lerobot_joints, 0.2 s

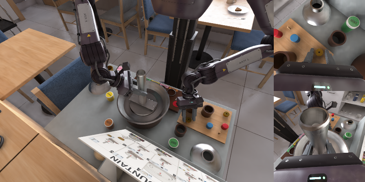R joints 84 21 -110 70 -50 50 -159, 466 13 953, -46 62 -64, 80 60 0, 39. L joints 5 46 -51 107 -4 -73 -81, 414 240 789, 40 29 -87, 59 -81 0, 38. Torso joints 810. Base. Camera 802 230 1455, -49 -37 -79, -52 85 -8
{"right_j1.pos": 83.7, "right_j2.pos": 21.4, "right_j3.pos": -110.2, "right_j4.pos": 70.0, "right_j5.pos": -50.2, "right_j6.pos": 50.1, "right_j7.pos": -158.7, "right_grip.pos": 36, "left_j1.pos": 4.7, "left_j2.pos": 46.4, "left_j3.pos": -51.4, "left_j4.pos": 107.0, "left_j5.pos": -3.6, "left_j6.pos": -73.1, "left_j7.pos": -81.3, "left_grip.pos": 35, "t1.pos": 810.1, "forward.pos": 0.0, "left.pos": 0.0, "turn_left.pos": 0.0}

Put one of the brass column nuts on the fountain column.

{"right_j1.pos": 83.7, "right_j2.pos": 21.5, "right_j3.pos": -110.2, "right_j4.pos": 70.0, "right_j5.pos": -50.1, "right_j6.pos": 50.1, "right_j7.pos": -158.7, "right_grip.pos": 25, "left_j1.pos": 4.9, "left_j2.pos": 46.5, "left_j3.pos": -51.7, "left_j4.pos": 106.7, "left_j5.pos": -3.4, "left_j6.pos": -72.8, "left_j7.pos": -81.2, "left_grip.pos": 12, "t1.pos": 810.2, "forward.pos": 0.0, "left.pos": 0.0, "turn_left.pos": 0.0}
